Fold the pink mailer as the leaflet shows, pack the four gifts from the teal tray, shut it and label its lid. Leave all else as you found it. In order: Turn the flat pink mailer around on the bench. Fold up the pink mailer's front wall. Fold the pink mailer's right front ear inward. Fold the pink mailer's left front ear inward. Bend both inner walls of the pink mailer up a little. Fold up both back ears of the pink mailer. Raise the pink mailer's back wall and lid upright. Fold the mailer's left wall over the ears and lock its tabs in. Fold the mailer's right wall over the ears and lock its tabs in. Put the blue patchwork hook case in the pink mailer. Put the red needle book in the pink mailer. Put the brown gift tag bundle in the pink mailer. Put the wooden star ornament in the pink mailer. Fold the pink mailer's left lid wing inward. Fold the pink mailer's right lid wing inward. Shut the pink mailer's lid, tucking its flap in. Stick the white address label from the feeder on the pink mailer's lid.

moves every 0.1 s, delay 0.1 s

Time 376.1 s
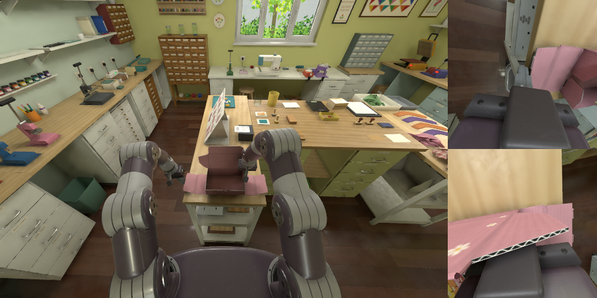C543 R528677386502595531600500496000e534567325 L439690378526596507596474494000e433582330

L531466499499501494500
L536470499500501494514
L537476499500501494508
L535482500499501493525
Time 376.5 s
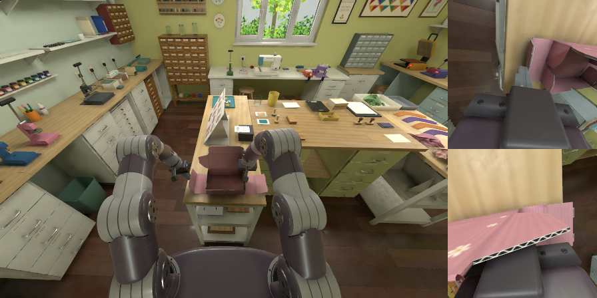C543 R528677386502595531600500496000e534568325 L451677377533594508594467494003e439572325

L531494500499501491500
L526504500500501490528
R501507502500500500500 L519509500500501491500
L515510499500500493500
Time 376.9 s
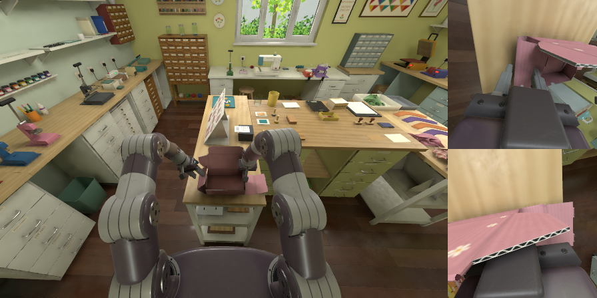C543 R528677386501595531600500496000e534567325 L464673377544589507590456493051e443572325

L512507499500500497500
L510503498499500501491
L511501497499500505500
L511501497498500509488
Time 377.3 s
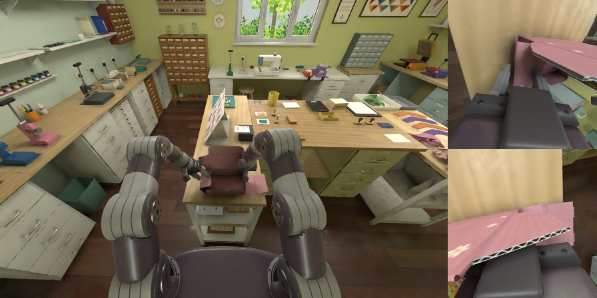C543 R528677386501595531600500496000e534568326 L470676376549587506587452493043e444574327

L511504497497500512500
L509508498496499514500
L506507499497499510500
hold
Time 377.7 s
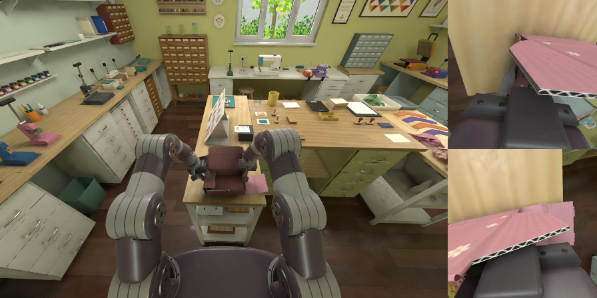C543 R528677386501595531600500496000e534568326 L474677375534594503594466495031e452573327

hold
hold
L499506500499500505495
L498509500497500510487
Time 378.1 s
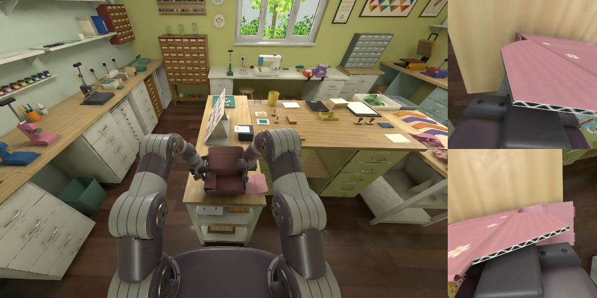C543 R528677386501595531600500496000e534568326 L474678375531595502595469496031e453573327

L497511500497500512500
L496512500499501512472
R501507501 L495513500500501513500
L494513500500501514500
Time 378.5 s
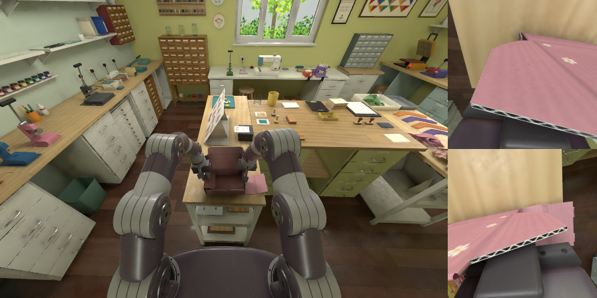C543 R528677387501595532600500497000e533568326 L474678376518598500598482497026e456573328

L493512500500501514500
L493512500500501512500
L493511500
hold
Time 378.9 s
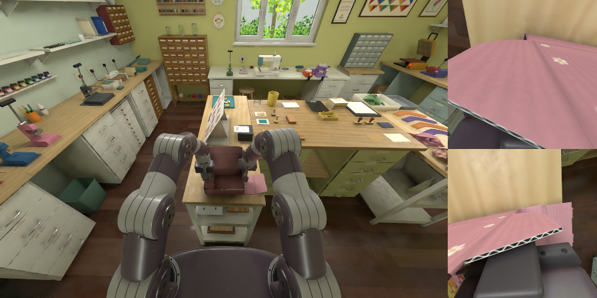C543 R528677387501595532600500496000e533568326 L473678376502600501600498498023e461573327

L494510499500502501500
hold
L493510499499501502500
hold
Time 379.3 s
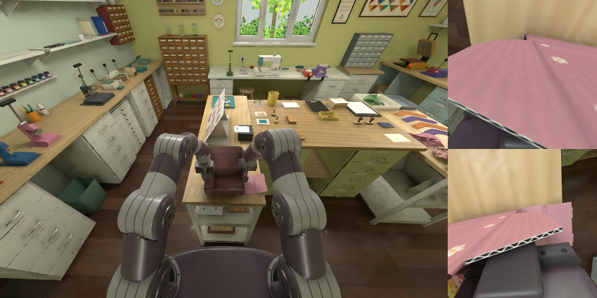C543 R528677387501595532600500496000e533568326 L473678376502600501600498498022e461573327

hold
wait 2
L500504498499502500515
L506499497499502499513
L508498499499501501500
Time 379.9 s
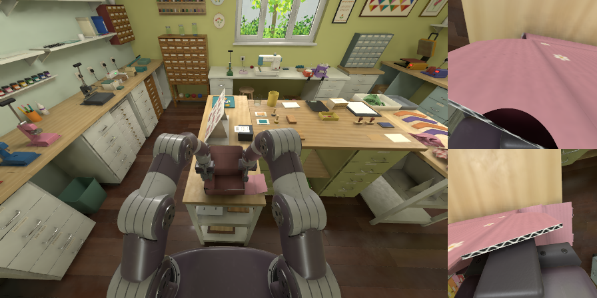C543 R528677386501595531600500496000e533567325 L475679375503600500600497497037e462573326

L507499500500501504500
hold
hold
L503500502501500500500
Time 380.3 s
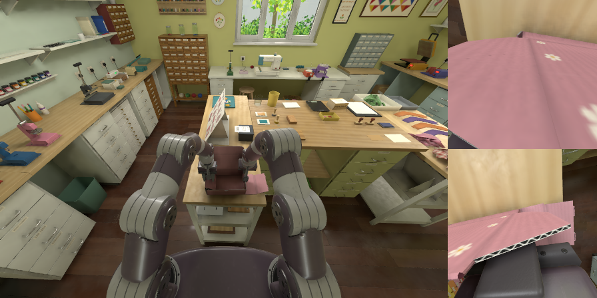C543 R528677386501595531600500496000e534568325 L477678374500600500600500496037e465573326

hold
L503499501
L503499501
L502499501500500499504
L500499501500499496500
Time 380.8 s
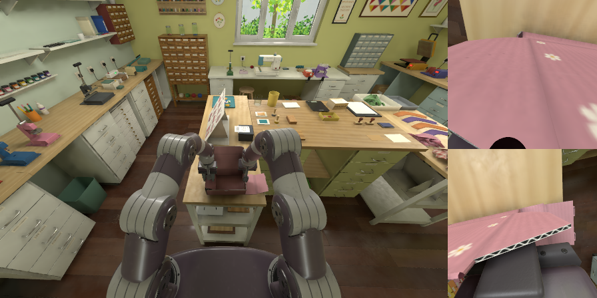C543 R528677386501595531600500496000e534568325 L477678374499600500600501497037e465573326

L496498501500498494497
R501505503
R501504505 L498499500500499499500
hold
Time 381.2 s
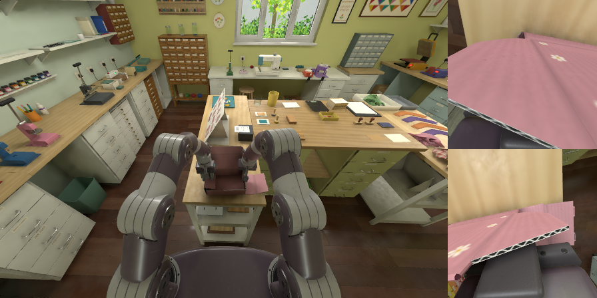C543 R528677387501595531600500496000e534568325 L476678375505600500600495499038e462572326

hold
hold
L501501499500499500500
L502502499500499501495
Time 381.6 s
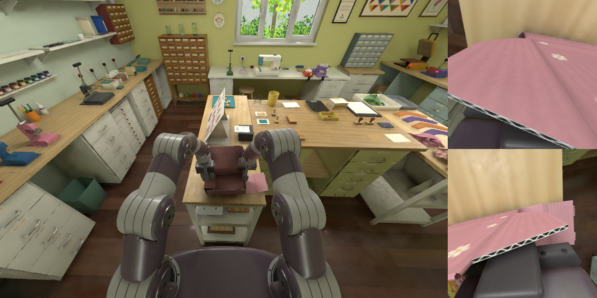C543 R528677387501595531600500496000e534568326 L476678375506600500600494500038e462572326

L503503500500499503500
L504503500500499504500
L503502500
hold
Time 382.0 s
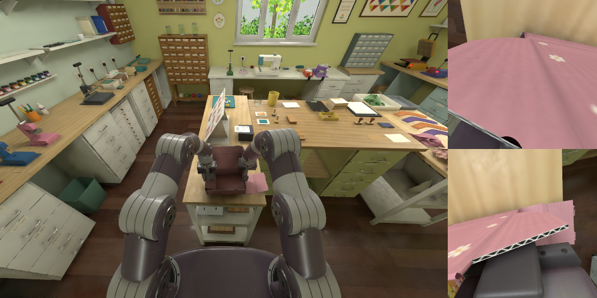C543 R528677387501595531600500496000e534568326 L476678375502600500600498501034e464573326

hold
L504502500500501499497
L505503500500501498493
L504504500500500498500
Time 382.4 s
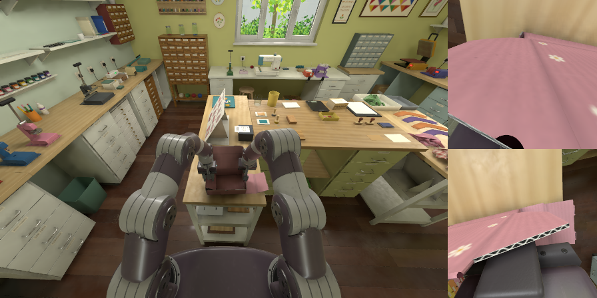C543 R528677387501595531600500496000e534568326 L477678375502600500600498501032e464573326

L502506500500500499490
L501507500
L501508500
L501508500
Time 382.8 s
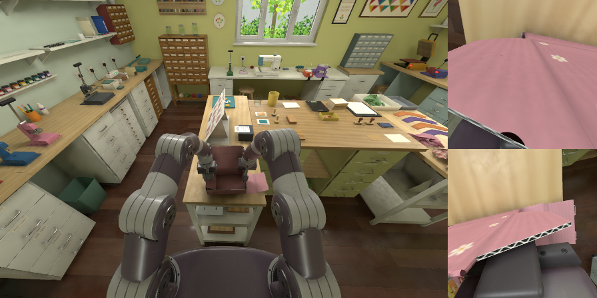C543 R528677388501595531600500496000e534568326 L477678375503600501600497501030e463573327

hold
hold
hold
L501508500
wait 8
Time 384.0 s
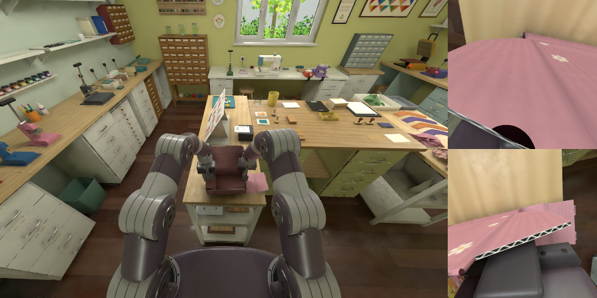C543 R528677388501595531600500496000e534568326 L476679375504600501600496501029e463573327

hold
hold
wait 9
L501508500500500500504
hold
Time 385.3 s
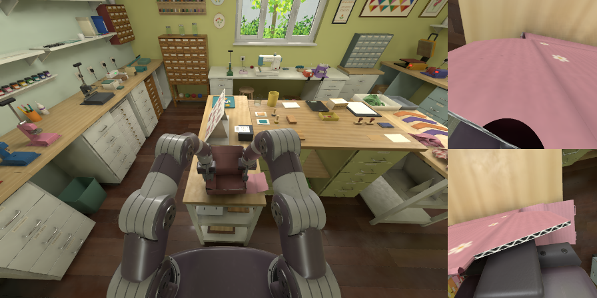C543 R528677388501595531600500496000e534568326 L476679375504600501600496501028e463573327

hold
hold
hold
hold
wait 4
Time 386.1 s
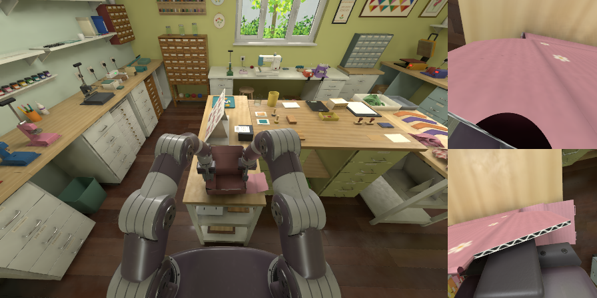C543 R528677388501595531600500496000e534568326 L476679375504600501600496501028e463573327

hold
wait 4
R502508502 L502502500499500502515
R503510503 L503498499499500505507
R503510503 L505497500500500506500
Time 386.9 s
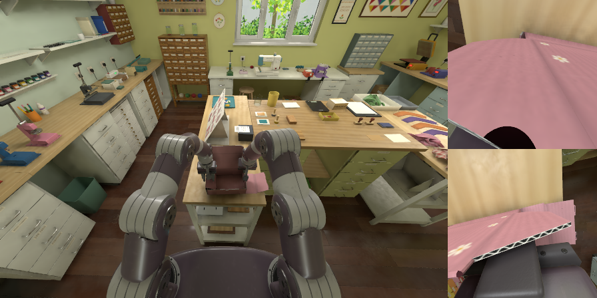C543 R528677388501595531600500496000e534568326 L477679375502600500600498502041e464573327

L505498500500500506500
L505499501500500505500
L506500502500501503500
hold
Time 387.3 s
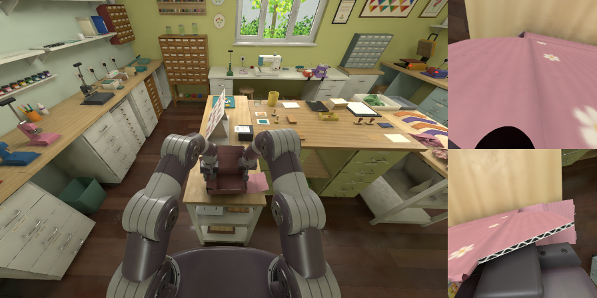C543 R529677388501595531600500496000e534569327 L478678375494600500600506502037e467573326

hold
hold
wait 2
L501500501500500496503
L498500501501500492500
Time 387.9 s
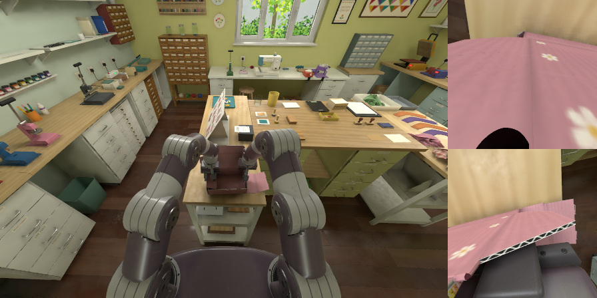C543 R529677388501595531600500496000e534569327 L478678375493600500600507501037e468574326

R501507501 L495500501501501492500
R502504502 L495500501500501493500
R502502503 L497499501500500496497
R501500505
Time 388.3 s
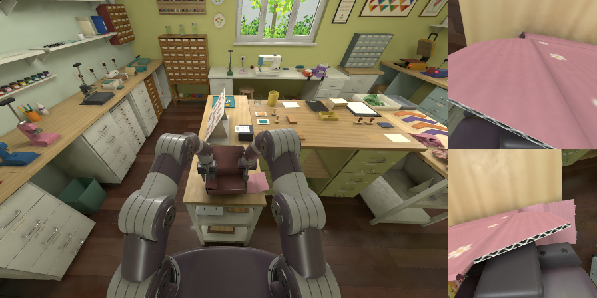C543 R528677388501595531600500496000e534568326 L476678375504600500600496501041e463572326

hold
hold
hold
L502501499500500502500
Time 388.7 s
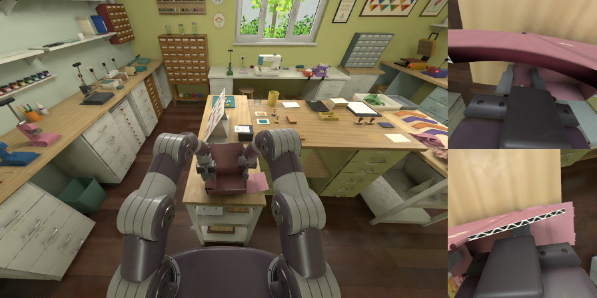C543 R528676389501595531600500496000e534568326 L476678374505600500600495501038e462572325

L504501499500500504497
L506501499500500504500
L506501500500500503500
hold
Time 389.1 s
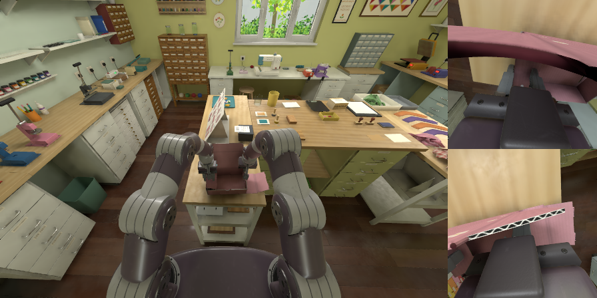C543 R529676389501595531600500496000e534568326 L478678374501600500600499501036e464572325

hold
hold
hold
hold
L500503499500500497495
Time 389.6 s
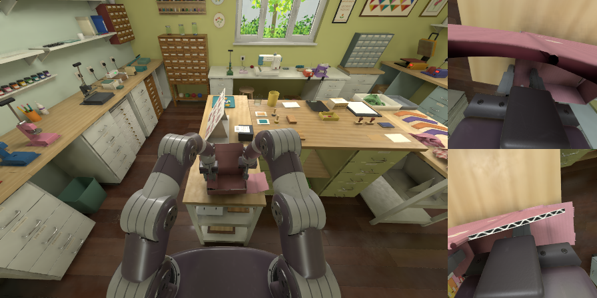C543 R529676389501595531600500496000e534568326 L478678374500600500600500501035e465573325

L499506499500500495489
L498507499500500495500
L498507499500500497492
L497505499
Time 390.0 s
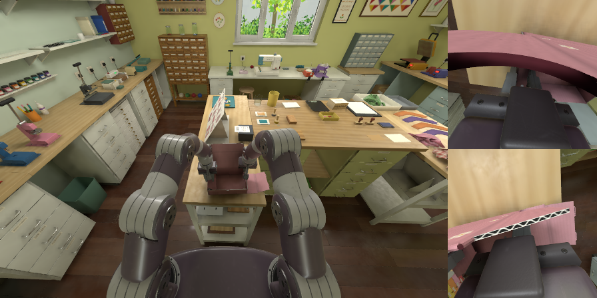C543 R529676389501595531600500496000e534568326 L478680375506600500600494502020e463573326

L497504499500501501490
L496504499499500503490
L495504499499500505491
L494503499500501505491
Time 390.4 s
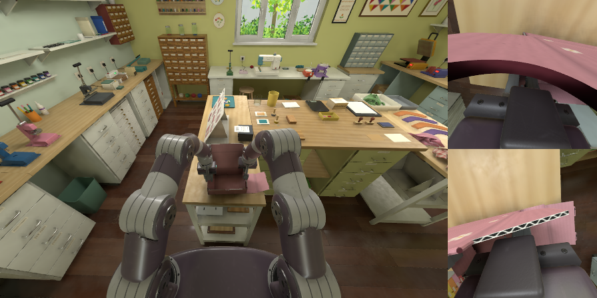C543 R528676389501595531600500496000e533568326 L477680375504600500600496502017e463574327

L494503498500501504492
hold
hold
L497502498499501500500
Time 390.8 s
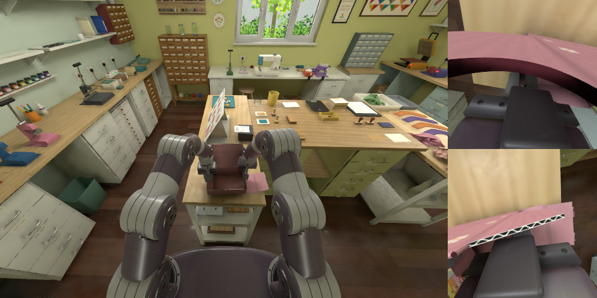C543 R528676389501595531600500496000e534568326 L476680375500600501600500502016e464574326

hold
hold
hold
hold
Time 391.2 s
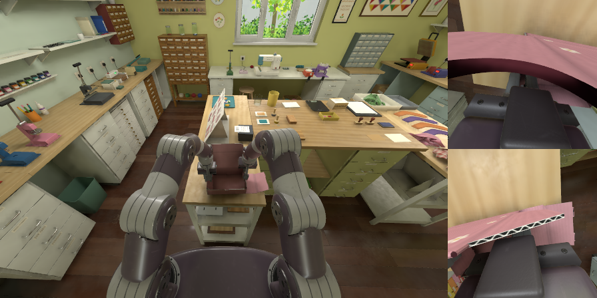C543 R528676389501595531600500496000e534568326 L476680375501600501600499501015e463574326

hold
hold
hold
hold
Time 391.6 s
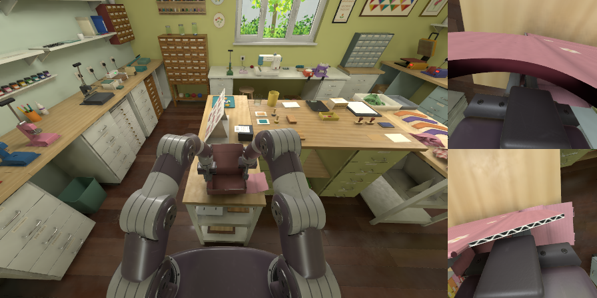C543 R528676389501595531600500496000e534568326 L476680375500600501600500501015e463574326

hold
hold
hold
hold
